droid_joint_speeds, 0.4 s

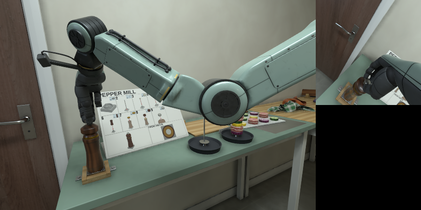R joints -18 54 72 -31 -101 44, 809 135 201, 1 1 -100, 78 -63 1, 13, tips 19 41 147, 31 75 149, 6 72 149, -13 52 68. Torso joints 588. Base. Camera 404 488 325, 40 -90 -19, -92 -39 -6

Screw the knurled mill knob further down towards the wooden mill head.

[-0.07, 0.18, -0.38, -0.24, -0.15, 0.57, 1.00, 0.000, 0.000, 0.000, 0.000, 0.000, 0.000, 0.000, 0.000, 0.000, 0.000, 0.000, 0.000, 0.000, 0.000, 0.000, 0.000]
